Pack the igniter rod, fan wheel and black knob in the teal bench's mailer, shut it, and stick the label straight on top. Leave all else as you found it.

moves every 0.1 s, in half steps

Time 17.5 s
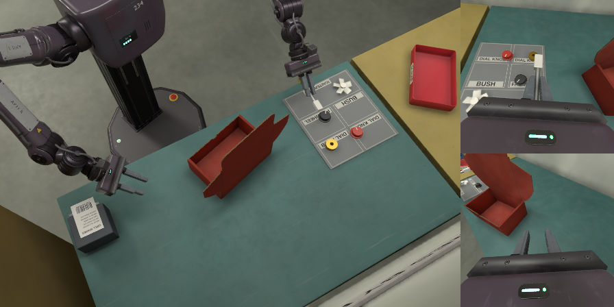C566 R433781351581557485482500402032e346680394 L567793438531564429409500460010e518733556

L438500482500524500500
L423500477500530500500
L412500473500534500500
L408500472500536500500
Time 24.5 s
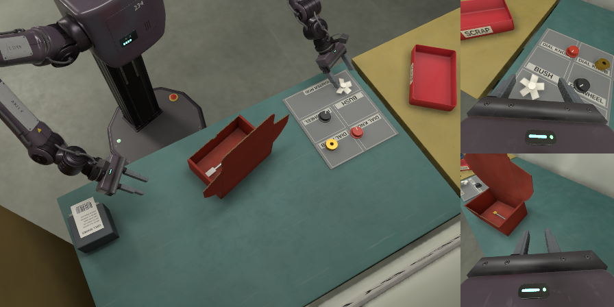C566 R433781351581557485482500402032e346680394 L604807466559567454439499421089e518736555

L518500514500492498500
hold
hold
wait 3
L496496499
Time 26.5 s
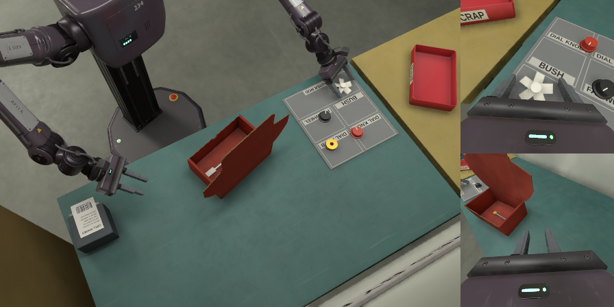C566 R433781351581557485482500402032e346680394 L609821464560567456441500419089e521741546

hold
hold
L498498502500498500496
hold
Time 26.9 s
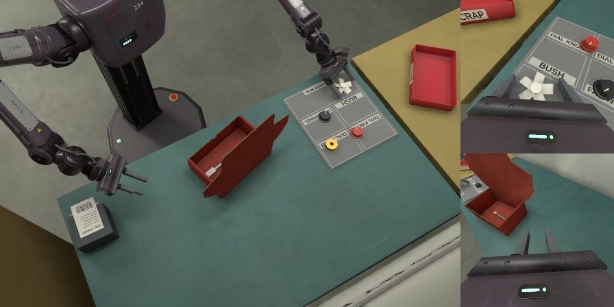C566 R433781351581557485482500402032e345680394 L609822464560567456441500419089e521741546

L498498502500500500500
hold
L498496502500500500496
hold
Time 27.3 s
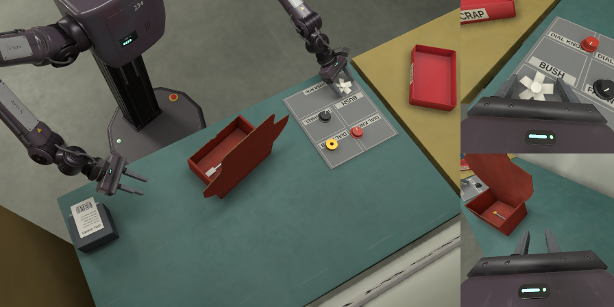C566 R433781351581557485482500402032e345680394 L609822464560567456441500419081e521741546

L498498500500500500496
L500498500
L498498500500500500496
hold
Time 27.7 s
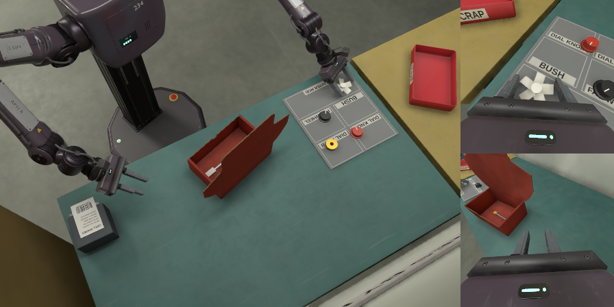C566 R433781351581557485482500402032e345680394 L609822464560567456441500419073e521741545

L498498502500500500496
hold
L500498502500500500496
hold
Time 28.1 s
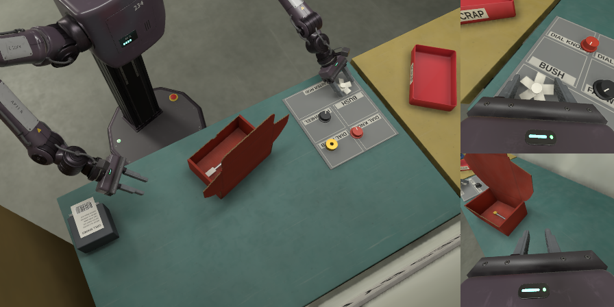C566 R433781351581557485482500402032e345680394 L609822464560567456441500419071e521741545

L498498500500500500496
hold
hold
L498490502
L496480499
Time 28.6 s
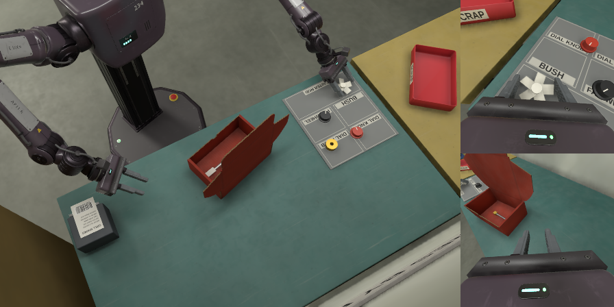C566 R433781351581557485482500402032e345680394 L609821464560567456441500419071e521741546

L489464496500502500500
L477450491
L463436483500504500500
L448432472502504500500
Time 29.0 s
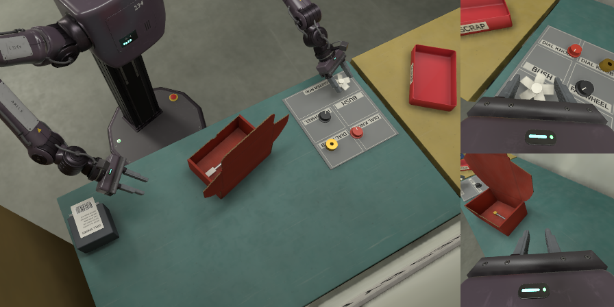C566 R433781351581557485482500402032e345680394 L603810461559567455440500420071e520738550

L432442462502506502500
L421458456502506502500
L412474452502506502500
L408482449502506502500
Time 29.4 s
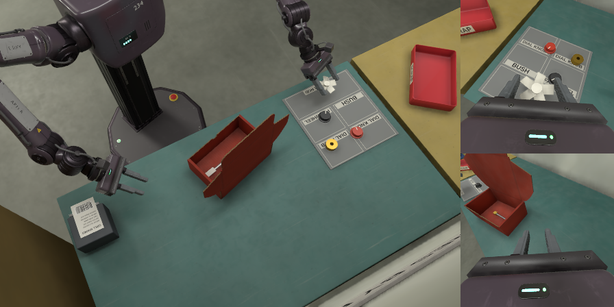C566 R433781351581557485482500402032e346680394 L585802451556569454436500423071e519735553

L406486449502506502500
L404488449502506502500
L404488449502506502500e512496470
L404488449502506502500e514496462
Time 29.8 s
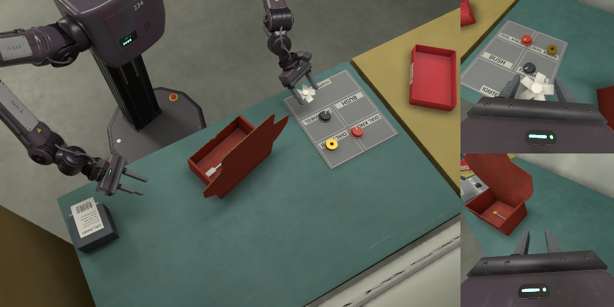C566 R433781351581557485482500402032e346680393 L565799440553570452433500426071e521735549

L406488449502506502500e515500456
L406490449502508502500e514500450
L404488449502508502500e515498442
L406488449502506502500
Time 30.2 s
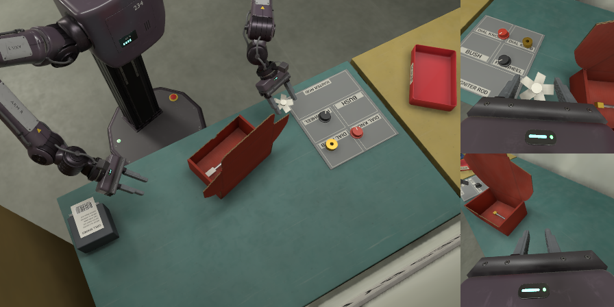C566 R433781351581557485482500402032e346680394 L544797428549571450429500430071e524734539

L411490444502506500500
L415494436504506501500
L420496429504506503500
L425496424502506502500
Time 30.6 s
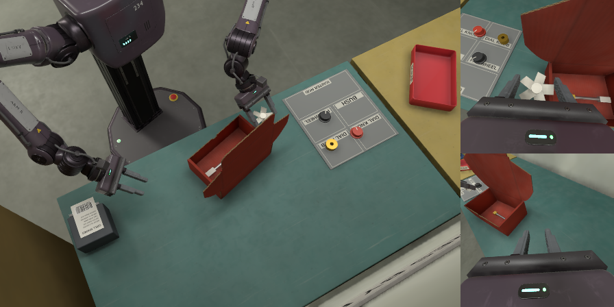C566 R433781351581557485482500402032e346680394 L526796413546573450426500433071e526735520

L427498423502506502500e486500395
L427498423502506502500e478496396
L428498421502506502500
L430500421500506500500
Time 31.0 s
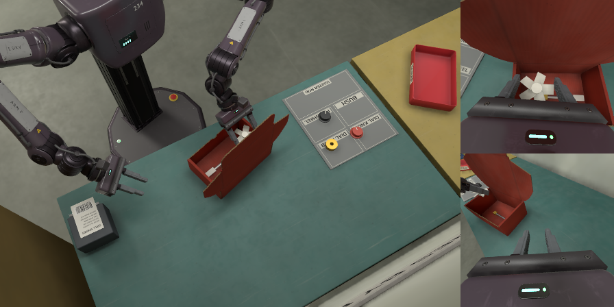C566 R433781351581557485482500402032e346680394 L510796395543575449423500436071e521735497

L433502424500506500500
L438506429502506502500
L453520440
L468538453500504502500
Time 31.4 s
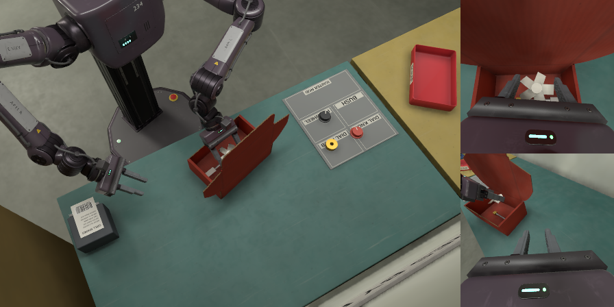C566 R433781350581557485482500402032e346680394 L498799380540576448421500439071e512737480

L488558469
L504570480
L511572488
L510566492
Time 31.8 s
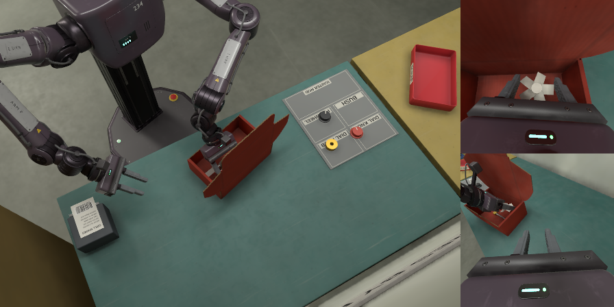C566 R433781351581557485482500402032e346680394 L499815375539576448420500440071e509743476

L507552497
L504536501
L502522502
L499510504
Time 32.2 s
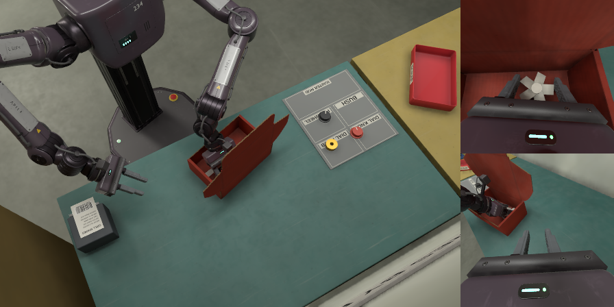C566 R433781351581557485482500402032e346680394 L499822374539576448420500440071e507746476

hold
hold
L502498502
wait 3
L501498504
L501498506
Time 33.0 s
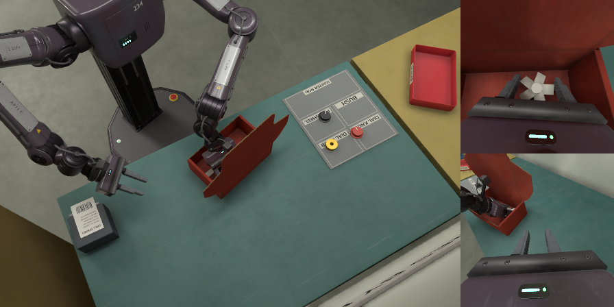C566 R433781351581557485482500402032e346680394 L499822374539576448420500440071e507747476

hold
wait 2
L500498502500500500515
hold
hold
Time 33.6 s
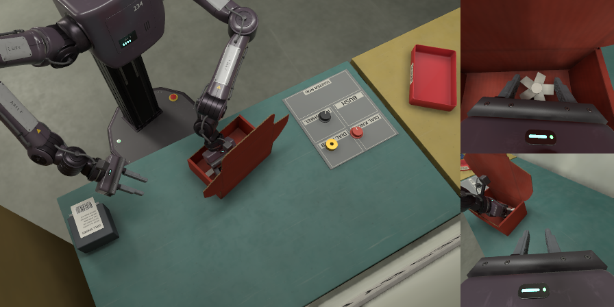C566 R433781351581557485482500402032e346680394 L499822375539576448420500440075e508747476

hold
hold
hold
L500496502
L499488504
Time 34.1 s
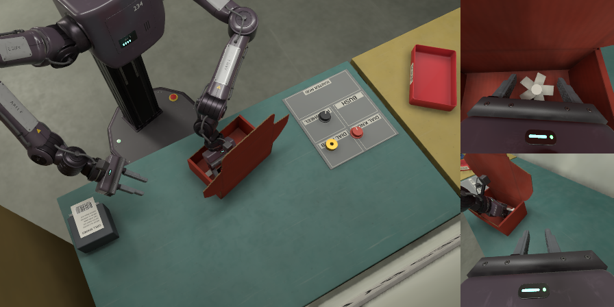C566 R433781351581557485482500402032e346680394 L499822375539576448420500440086e508747476

L499472506
L497452507
L493432513e504468499
L490416518e508462502
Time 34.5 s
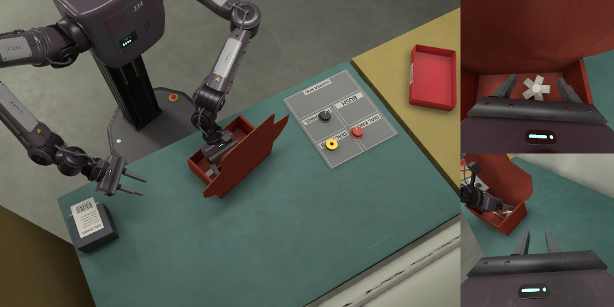C566 R433781351581557485482500402032e346680394 L498810376539576448420500440086e509742477

L497414528500500498496
L510428541498498498500
L528448552498496500500
L548470566498496500500
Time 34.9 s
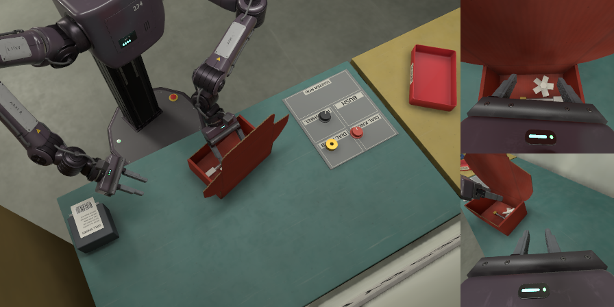C566 R433781351581557485482500402032e346680394 L502796386541575447421500438085e514736483

L560488577498496498500
L568494580498496498496
L567498582498494498500
L567498582496494497496
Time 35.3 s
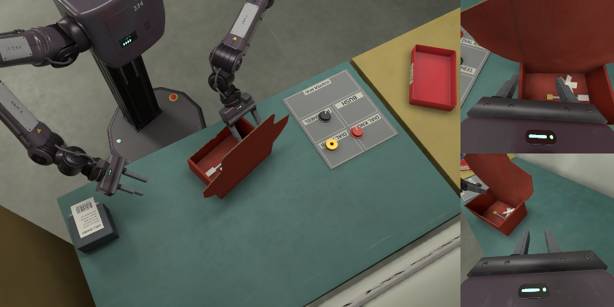C566 R433781351581557485482500402032e346680394 L517795403544573448423500436074e523736502

L569500583496496497500
L570500581498496498496
L573502575498496500500
L579506564498496500496
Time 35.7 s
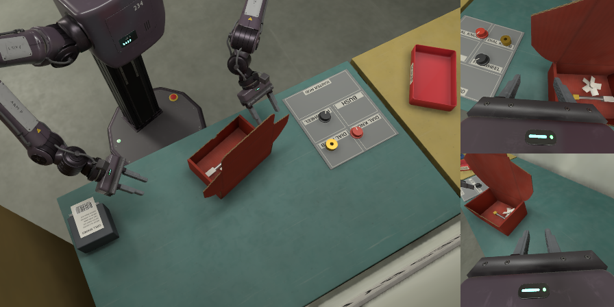C566 R433781351581557485482500402032e345680394 L533796420547571448425500433066e526736525

L588512552496494497500e492498572
L594516541496494497500e490498553
L597520533496496497500e490500541
L598522529498496498500
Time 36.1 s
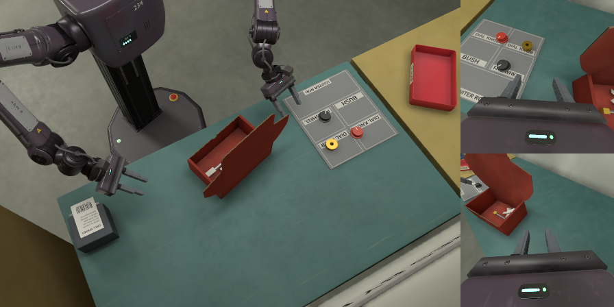C566 R433781351581557485482500402032e346680393 L554800428550570448428500431066e524735539

L598522529498494498500
L600520530496494497500
L593518526496496497500
L583518524496496497500
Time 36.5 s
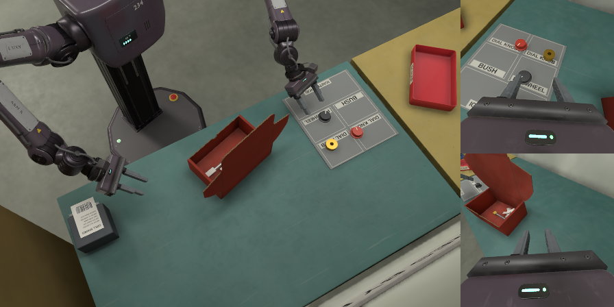C566 R433781351581557485482500402032e346680393 L575805434553568449431500428066e523737542

L563512520
L540506514498498498500
L521502508
hold
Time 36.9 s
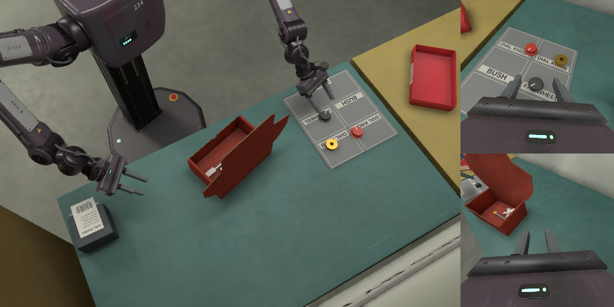C566 R433781351581557485482500402032e346680393 L583807436554567449432500427066e523738542

hold
hold
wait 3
L498498498
hold
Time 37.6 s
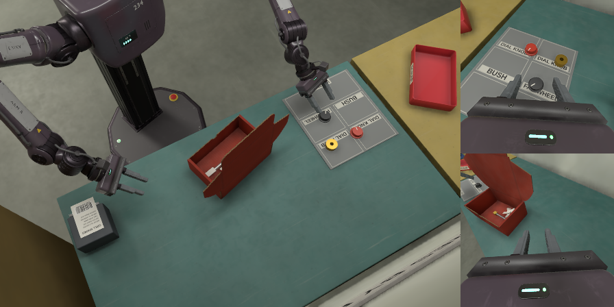C566 R433781351581557485482500402032e346680393 L583807436554567449432500427066e523738541

L498498500
hold
hold
L500504500
L500514498
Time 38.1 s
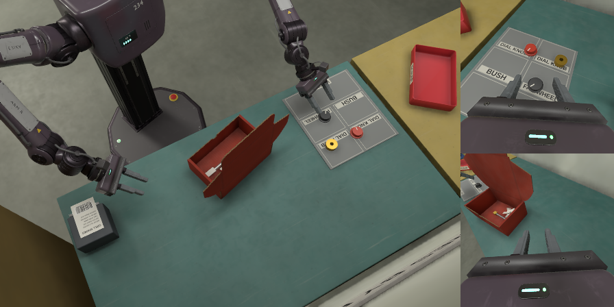C566 R433781351581557485482500402032e346680393 L583807436554567449432500427066e523738541

L503528494
L507540493
L507546493
L507544493
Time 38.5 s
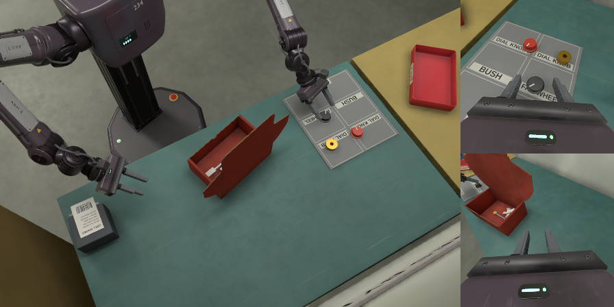C566 R433781351581557485482500402032e346680393 L585815434554567449432500427066e523741537

L507534497
L503522496
L500514498
L500506500
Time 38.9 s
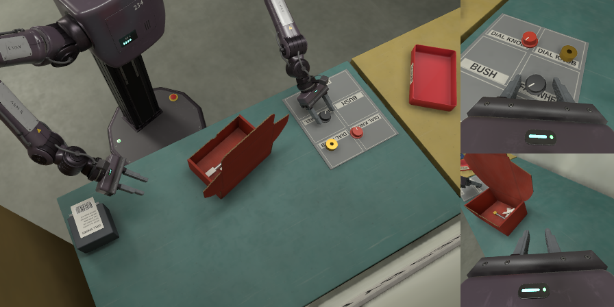C566 R433781351581557485482500402032e346680393 L586821433554567449432500427066e524744534

L500502502
hold
hold
L498498502500500500491
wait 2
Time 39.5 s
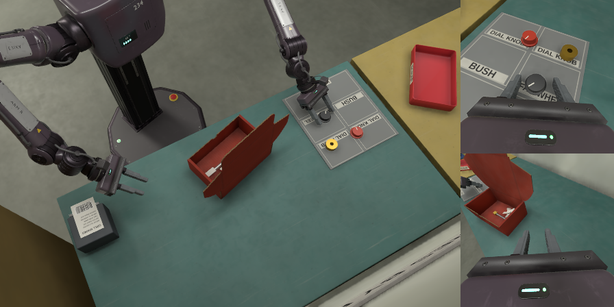C566 R433781351581557485482500402032e346680393 L586822433554567449432500427066e524744534

hold
L500498502500500500491
L500498502500500500491
L500498502500500500491
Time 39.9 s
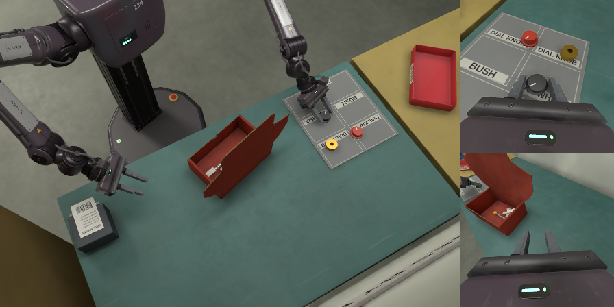C566 R433781351581557485482500402032e346680393 L586822433554567449432500427048e524744534

L498498502500500500491
hold
hold
L500498502500500500491
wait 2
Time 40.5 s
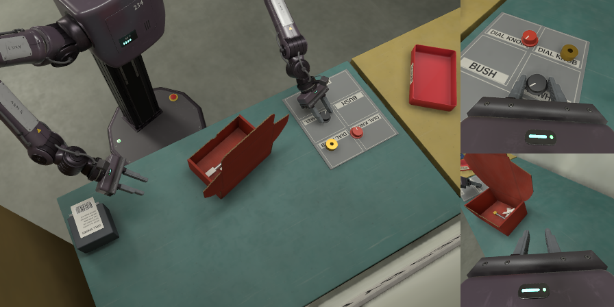C566 R433781351581557485482500402032e346680393 L586822433554567449432500427046e524744534

hold
L498490502
L496482501
L492464498e504480503
L484446497
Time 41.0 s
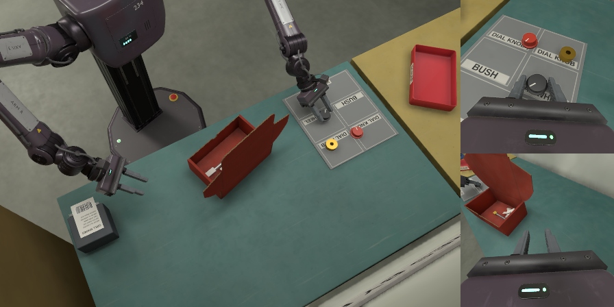C566 R433781351581557485482500402032e345680394 L586820433554567449432500427046e524742535

L468432496502502502500
L451430492504502503500
L433440487504502503500
L418456484504504503500
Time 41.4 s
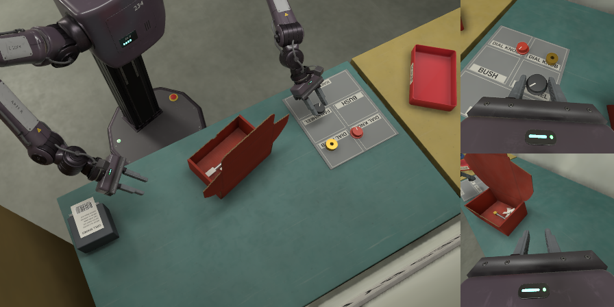C566 R433781351581557485482500402032e345680394 L575804431552569449431500428046e524737539

L406470482504504503500
L402476481504502503500
L398480480504502503500
L396482480503504505500
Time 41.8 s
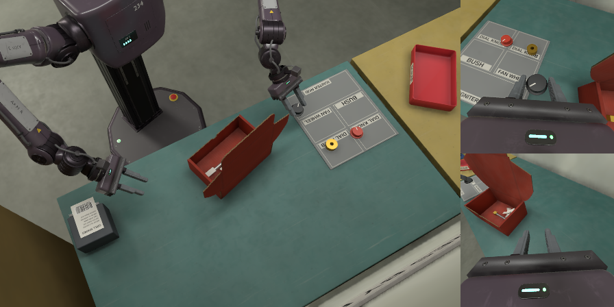C566 R433781351581557485482500402032e345680394 L557799427550571450429500429046e524736537

L398484478503504505500e504494456
L404486471504504503500e509492443
L410490458504502503500e509496422
L417494445504502503500e504502407
